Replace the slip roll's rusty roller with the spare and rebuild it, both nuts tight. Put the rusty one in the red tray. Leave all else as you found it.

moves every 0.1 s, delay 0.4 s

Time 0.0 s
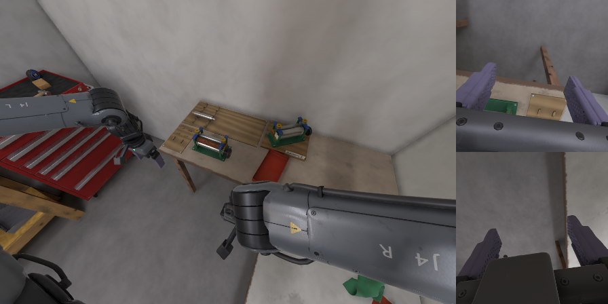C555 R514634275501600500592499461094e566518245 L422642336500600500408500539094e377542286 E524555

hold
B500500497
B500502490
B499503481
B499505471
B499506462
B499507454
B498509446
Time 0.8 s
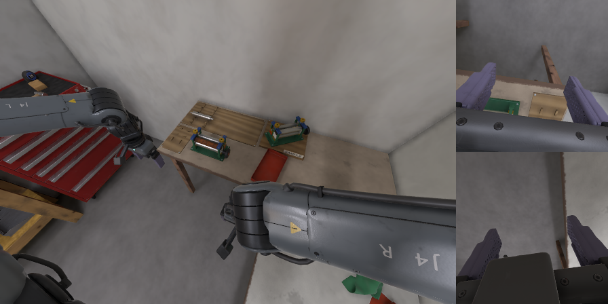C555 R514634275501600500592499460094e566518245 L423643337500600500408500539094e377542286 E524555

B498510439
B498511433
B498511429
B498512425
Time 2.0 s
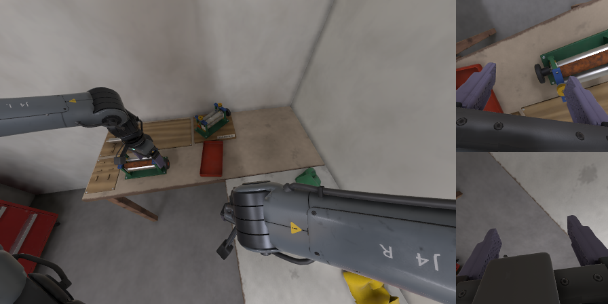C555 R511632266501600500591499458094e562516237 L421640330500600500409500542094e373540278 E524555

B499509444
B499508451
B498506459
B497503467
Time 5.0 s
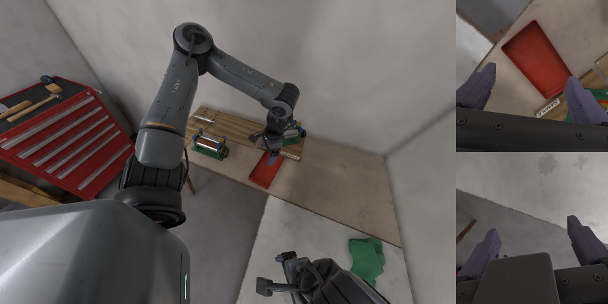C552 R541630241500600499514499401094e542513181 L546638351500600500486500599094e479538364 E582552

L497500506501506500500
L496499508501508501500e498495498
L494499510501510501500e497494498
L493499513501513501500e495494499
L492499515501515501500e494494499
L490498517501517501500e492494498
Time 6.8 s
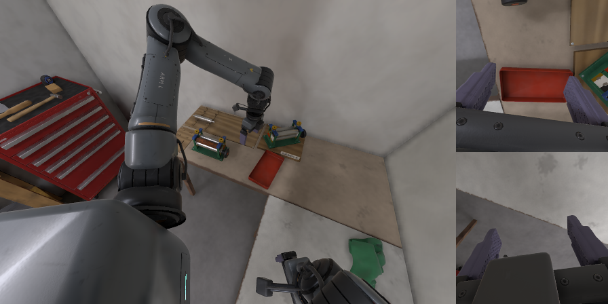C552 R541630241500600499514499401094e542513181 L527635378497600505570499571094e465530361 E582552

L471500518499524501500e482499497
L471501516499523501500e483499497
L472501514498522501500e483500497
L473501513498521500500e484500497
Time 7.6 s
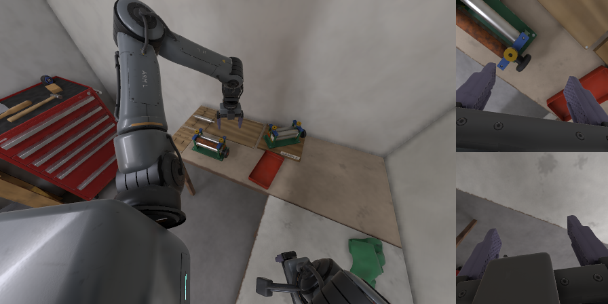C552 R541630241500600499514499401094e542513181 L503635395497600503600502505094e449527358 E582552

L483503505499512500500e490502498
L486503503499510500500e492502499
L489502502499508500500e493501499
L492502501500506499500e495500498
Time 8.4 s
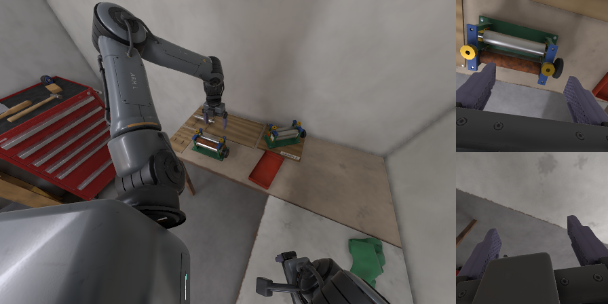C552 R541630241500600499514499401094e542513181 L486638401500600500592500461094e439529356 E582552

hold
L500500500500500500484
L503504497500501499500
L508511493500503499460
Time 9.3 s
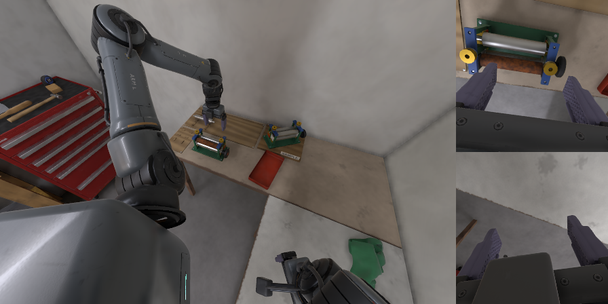C552 R541630241500600499514499401094e542514181 L486641400500600500590500456084e439530357 E582552

L502521498500503500500
L500514500
hold
hold
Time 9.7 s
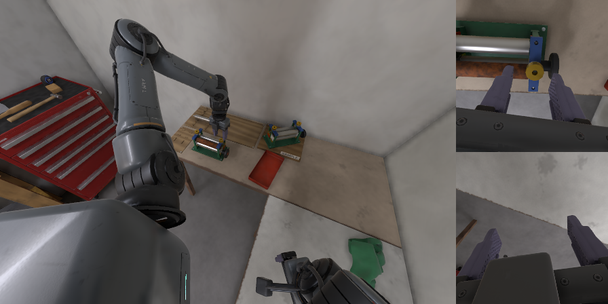C552 R541630241500600499514499401094e542514181 L493654393500600500584500445043e443537362 E582552

L500500500500500499461
hold
hold
hold
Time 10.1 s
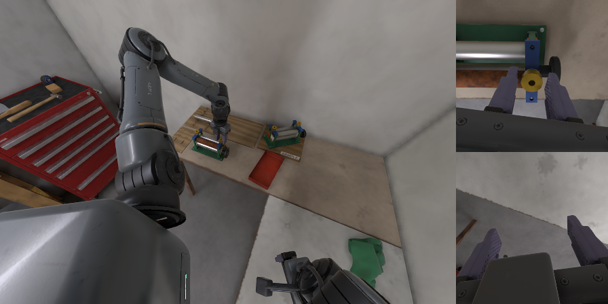C552 R541630241500600499514499401094e542514181 L493660393500600500582500443039e445541364 E582552

hold
hold
hold
hold
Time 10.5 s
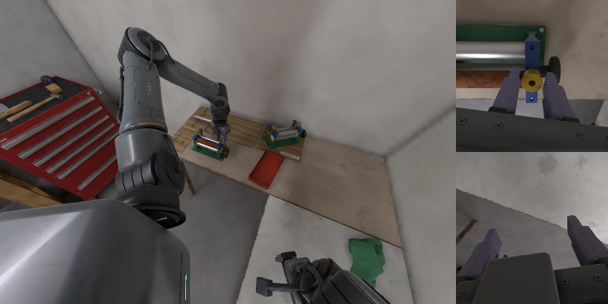C552 R541630241500600499514499401094e543514181 L493660393501600500582499443027e444541364 E582552

L500499500500477500500
L500499500499454501500
L500499500499446501500
L500499500500446500500
L500499500500446500500
L500499500500445500500
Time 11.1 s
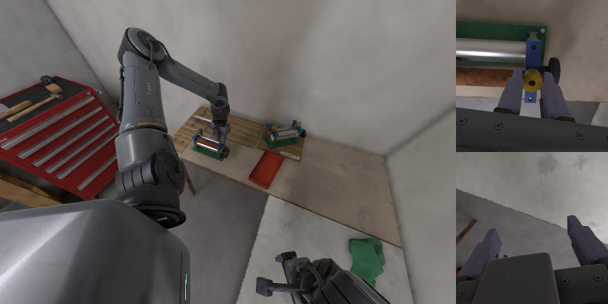C552 R541630241500600499514499401094e542514181 L493660393501600500589499455026e444541364 E582552

L500499500499445500500
L500499500499445500500
L500499500499446501500
L500499500499446501500e495510501
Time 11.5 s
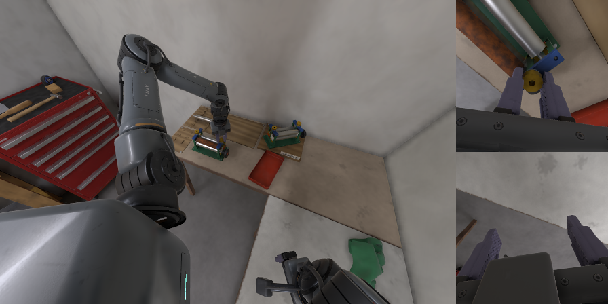C552 R541630241500600499514499401094e542514181 L493660393501600500594499535026e441544364 E582552

L500499500499445500500
L500499500499445500500
L500499500499445500500
L500499500499445500500
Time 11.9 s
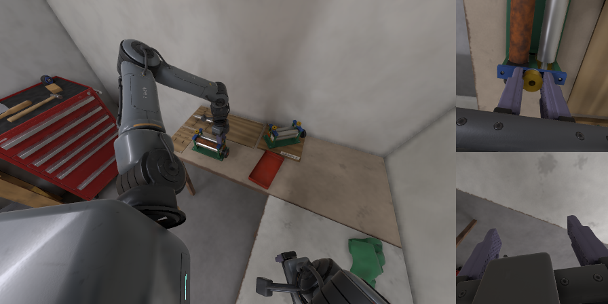C552 R541630241500600499514499401094e542514181 L493660393501600500538500593026e439547364 E582552

L500499500499445500500
L500499500499446500500
L500499500500446500500
L500499500500449500510
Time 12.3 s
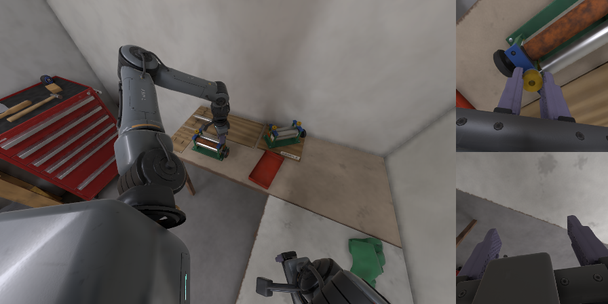C552 R541630241500600499514499401094e542513181 L493660393500600500457500590026e437550365 E582552

L500499500500468500509
hold
hold
hold
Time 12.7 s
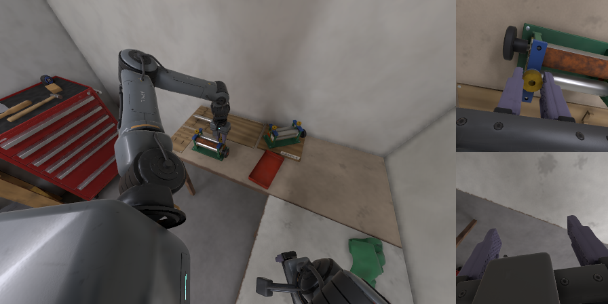C552 R541630241500600499514499401094e542513181 L493660393500600500404500529026e436553365 E582552

hold
hold
hold
L500501500500522500500e499501500
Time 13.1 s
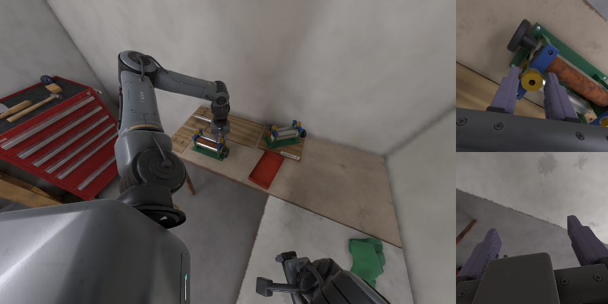C552 R541630241500600499514499401094e542513181 L493660393500600500400500501035e435553365 E582552

L500500500500544500500
L500500500500552500500
L500500500500553500500
L500500500500553500500
L500500500500553499500
L500500500500553499500
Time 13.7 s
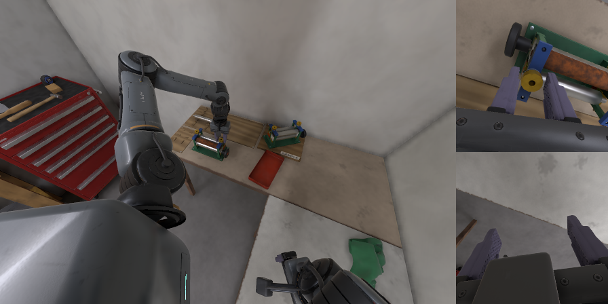C552 R541630241500600499514499401094e542513181 L493660393500600500406500534035e436553365 E582552

L500500500500553500500
L501499500501553500500e503496500
L500500500501552500500
L499500500500552500500
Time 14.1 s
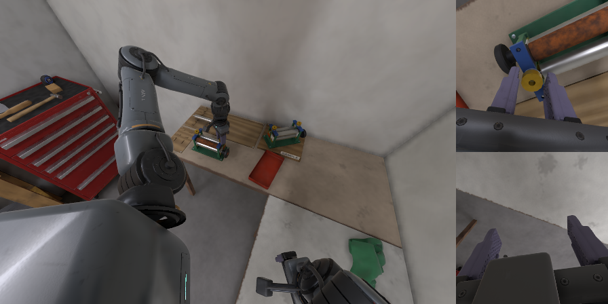C552 R541630241500600499514499401094e542513181 L493660393501600500459501591035e437550365 E582552

L500500500500553500500
L500500500500553500500
L500500500500553499500
L500500500500553499500
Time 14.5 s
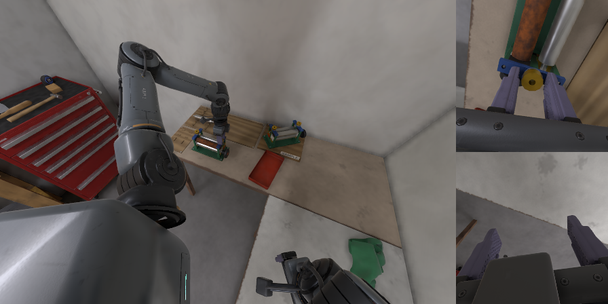C552 R541630241500600499514499401094e542513181 L493660393500600500537500593035e439548364 E582552

L500500500500553500500
L500500500501553500500e504495499
L500499500501553499500
L500500500500553500500
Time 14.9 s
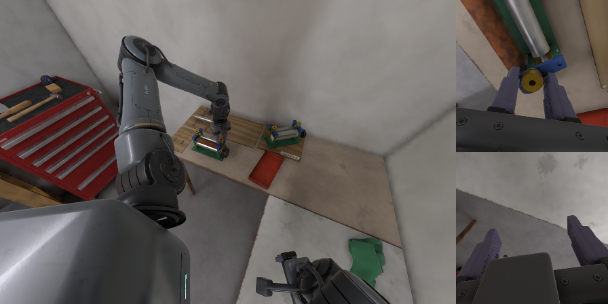C552 R541630241500600499514499401094e542513181 L493660393500600500593500538035e441544364 E582552

L500500500500553500500
L501500500500553499500
L500500500500553500500
L500500500500552500500
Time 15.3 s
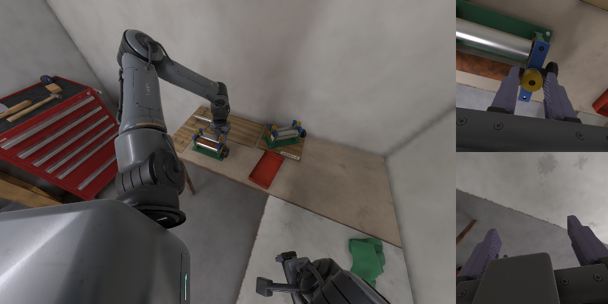C552 R541630241500600499514499401094e542513181 L493660393501600500591499459035e443541364 E582552

L500500500500552500500
L500499500500553499500
L500500500500553499500
L500500500501553500500e509493498
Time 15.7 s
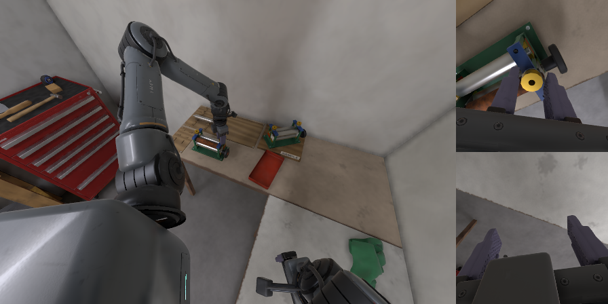C552 R541630241500600499514499401094e542513181 L493660393500600500533500406035e447537363 E582552

L500500500501553500500
L500500500500553500500
L500500500500549500500
L500500500500530500500
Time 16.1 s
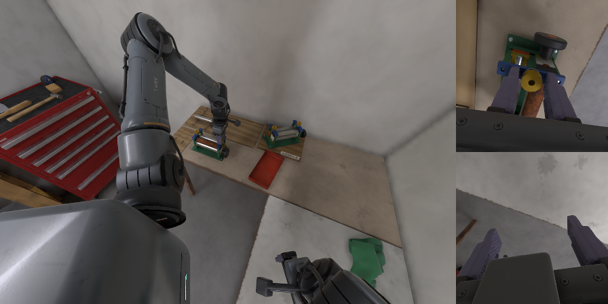C552 R541630241500600499514499401094e542513181 L493660393501600499456500410035e452533362 E582552

L500500500499510500500
hold
L500500500500500500465
hold
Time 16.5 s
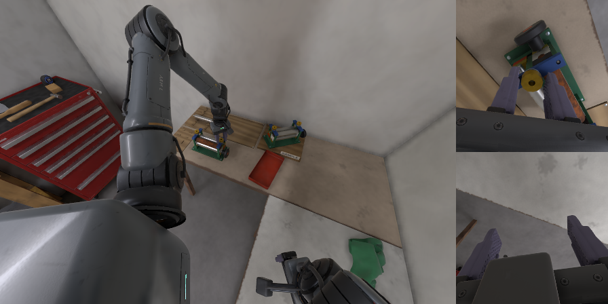C552 R541630241500600499514499401094e542513181 L493660393500600500405500468035e458530361 E582552

hold
hold
hold
hold
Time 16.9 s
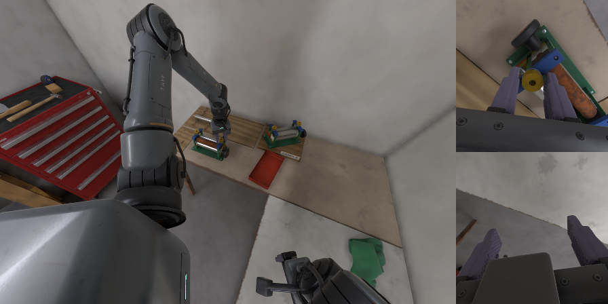C552 R541630241500600499514499401094e542513181 L493660393500600499403500477035e458530361 E582552

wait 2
L500500501500478500500
L500500501500455500500
L500500501500447500500
L500500500500447500500
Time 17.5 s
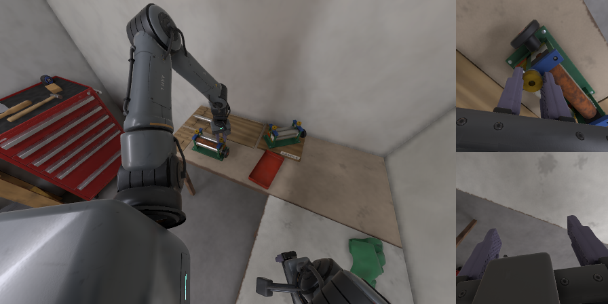C552 R541630241500600499514499401094e542513181 L493660393500600499403500477027e458530361 E582552

L500500500500447500500
L499500500500447500500
L499500500499447500500
L499500500499447500500
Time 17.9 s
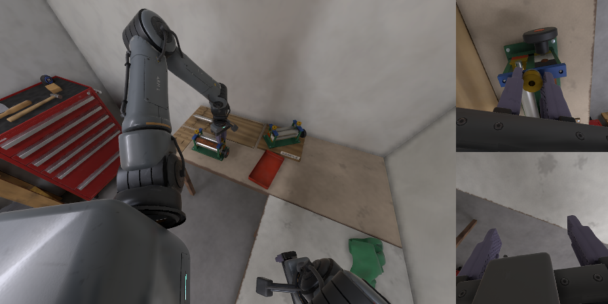C552 R541630241500600499514499401094e542513181 L493660393501600500435500424027e454532362 E582552

L499500500499447501500
L499500500499447501500
L499500500499447500500
L499500499499447500500
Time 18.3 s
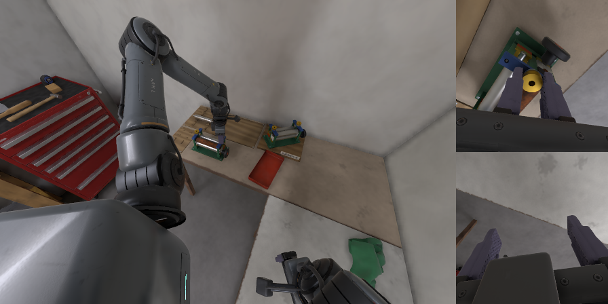C552 R541630241500600499514499401094e542513181 L493660393501600500510500401027e449536363 E582552

L500500499499447500500
L500500499499447500500
L500500499499447500500
L500500499499447500500
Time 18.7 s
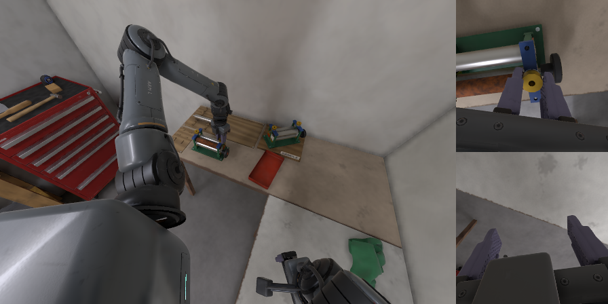C552 R541630241500600499514499401094e542513181 L493660393501600500579500438027e445539363 E582552

L500500499499447500500
L500500499499447500500
L500500499499447500500e492509501
L500500499499448500500
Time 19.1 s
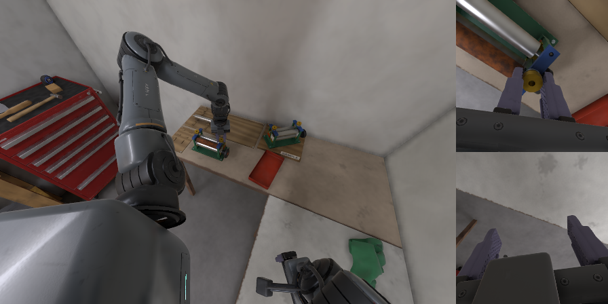C552 R541630241500600499514499401094e542513181 L493660393500600500599500514027e442543364 E582552

L501500499499448500500
L501500499499447500500
L501500500499447500500
L501500500499447500500
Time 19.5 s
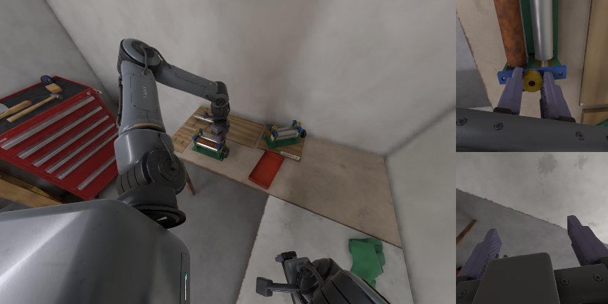C552 R541630241500600499514499401094e542513181 L493660393500600500558500581027e439546364 E582552

L501500500499447500500
L501500500499447500500
L501500500499447500500
L501500500499447500500e495508500
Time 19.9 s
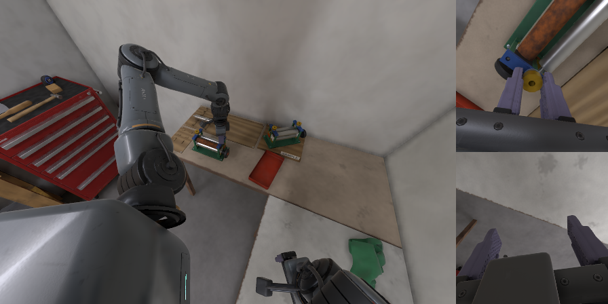C552 R541630241500600499514499401094e543514181 L493660393500600500482500598027e438549365 E582552

L500500500500447500500
L500500500500451500510
L500500501500469500508
hold
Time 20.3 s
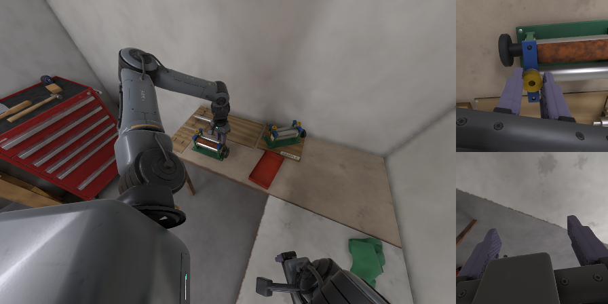C552 R541630241500600499514499401094e543514181 L493660393500600500417500555027e436552365 E582552

L500500501500498499500
L500500500
hold
hold
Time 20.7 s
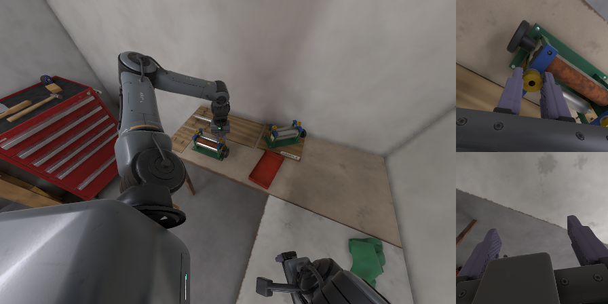C552 R541630241500600499514499401094e542513181 L493659393500600500400500501029e435554365 E582552

hold
L500500500500523500500
L500500500500545500500
L500500500501552500500
L500499500501553500500
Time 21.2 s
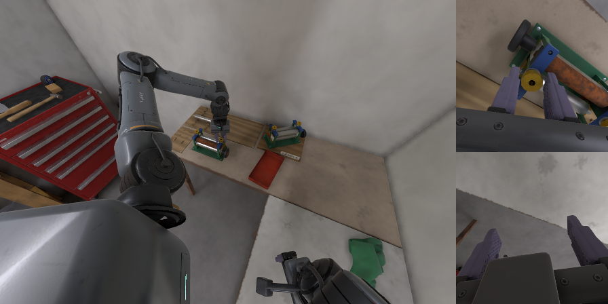C552 R541630241500600499514499401094e542513181 L493659393501600500400501501035e435554365 E582552

L500500500500553500500e502497500
L501500500500553500500
L500500500500553500500
L499500500500553500500
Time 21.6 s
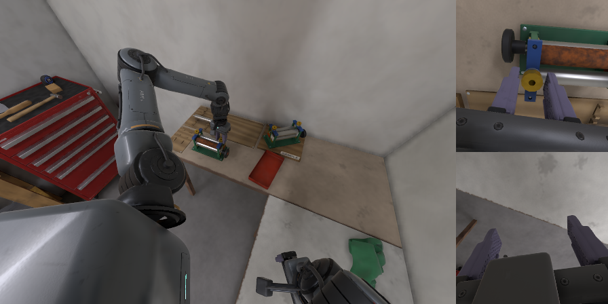C552 R541630241500600499514499401094e542513181 L493659393501600500420501560035e436552365 E582552

L500500500500553500500
L500500500500553499500
L500499500501552499500
L500500500501552500500e503495500
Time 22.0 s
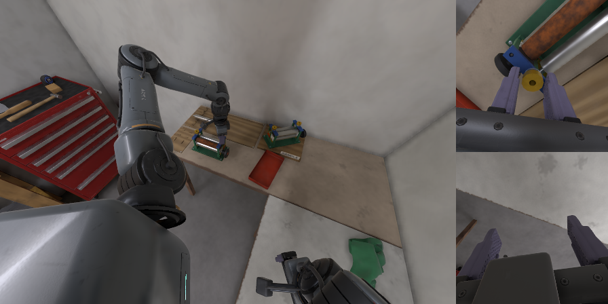C552 R541630241500600499514499401094e542513181 L493659393500600499488501599035e437550365 E582552

L500500500500553500500
L500500500500553500500
L500500500500553500500
L501500500500553499500
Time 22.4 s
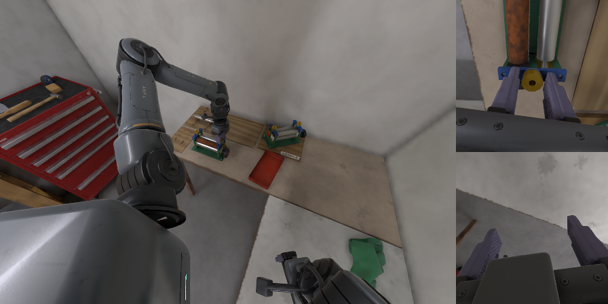C552 R541630241500600499514499401094e542513181 L493659393501600500563500578035e439546364 E582552

L500500500500553499500
L500500500501553500500
L500500500501553500500
L500500500500553500500e505494499
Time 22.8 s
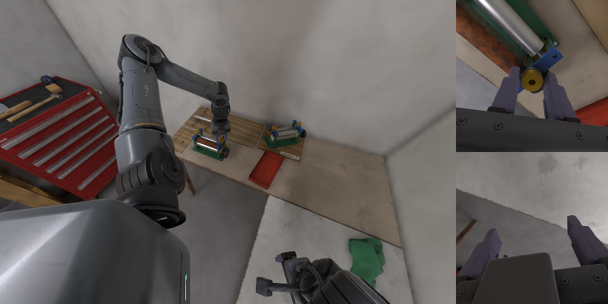C552 R541630241500600499514499401094e543514181 L493660393500600499600500508035e442544364 E582552

L499500500500553500500
L500500500500553499500
L501499500500553499500
L500500500500553500500
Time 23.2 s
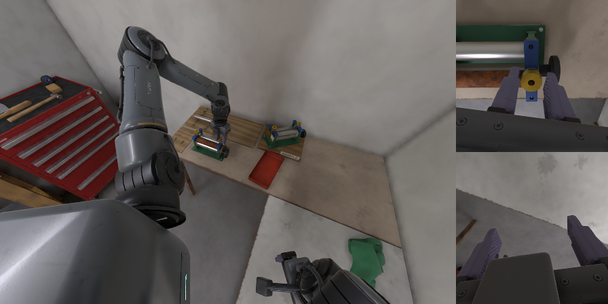C552 R541630241500600499514499401094e542514181 L493660393500600500575500434035e445540364 E582552

L500500500500552500500
L500500500500552500500
L500500500500553500500
L500500500500553499500
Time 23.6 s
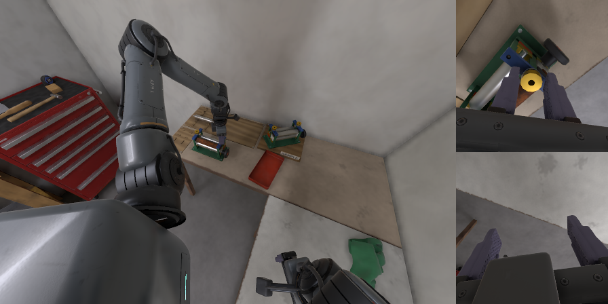C552 R541630241500600499514499401094e542514181 L493660393501600500504500400035e448537363 E582552

L500500500500553499500
L499500500500549500500
L500500500500531500500
hold
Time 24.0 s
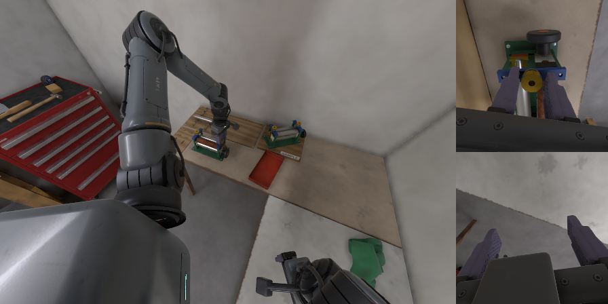C552 R541630241500600499514499401094e542514181 L493660393500600500431500428035e453533362 E582552

hold
L500500500500500500465
hold
hold
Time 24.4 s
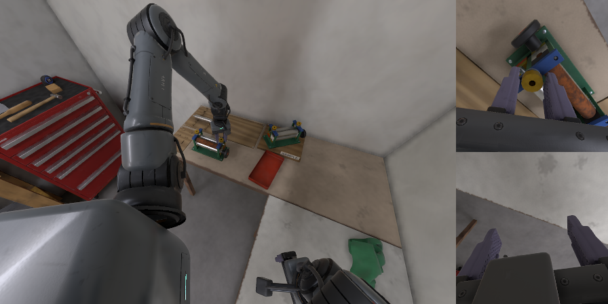C552 R541630241500600499514499401094e542514181 L493660393501600499403500477035e459529361 E582552

hold
hold
hold
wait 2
L500499501500477500500
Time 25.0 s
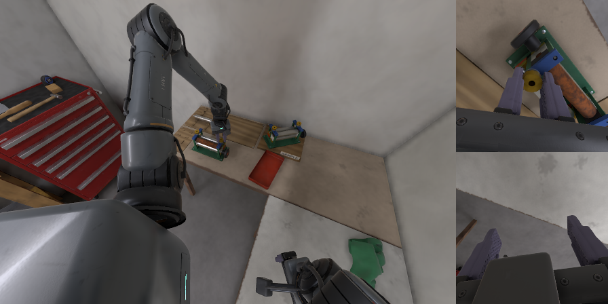C552 R541630241500600499514499401094e543514181 L493660393500600499403500477025e459529361 E582552

L500499501500455500500
L500499501500448500500e483510503
L500499500500447500500
L500499500500447501500
L499499500500447501500
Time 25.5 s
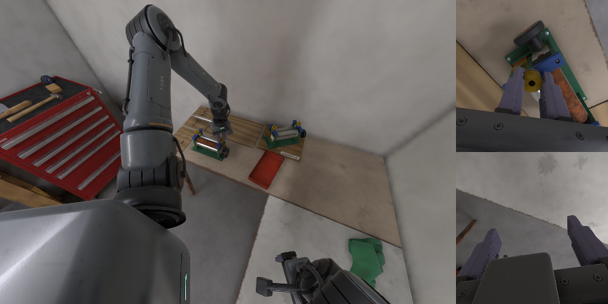C552 R541630241500600499514499401094e542514181 L493660393501600499411500455025e457530361 E582552

L499499500500447500500
L499499500499447500500
L499499500499447500500
L499499500499447500500
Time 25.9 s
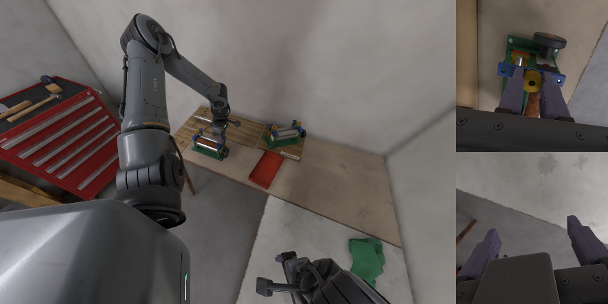C552 R541630241500600499514499401094e542513181 L493660393501600500470500404025e451534362 E582552

L499499500499447500500
L499499499499447500500
L500499499499447500500
L500499499499447500500
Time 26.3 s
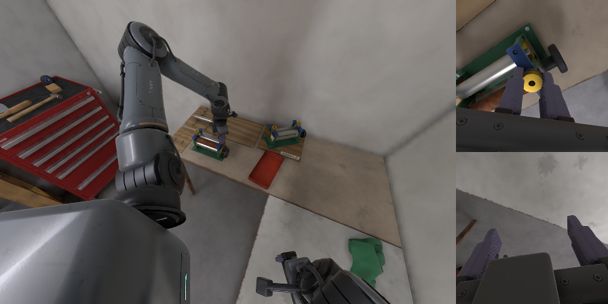C552 R541630241500600499514499401094e542513181 L493660393501600500548500412025e447538363 E582552

L500499499499448500500
L500499499499447500500
L500499499499447500500e492510501
L500499499499447500500
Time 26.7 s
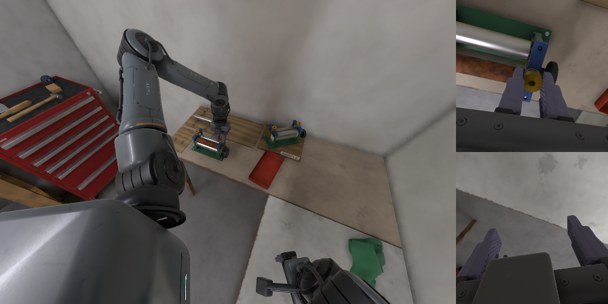C552 R541630241500600499514499401094e542513181 L493660393500600500597500474025e443541364 E582552

L500499499499447500500
L500499499499447500500
L501499499499447499500
L501499499499447499500
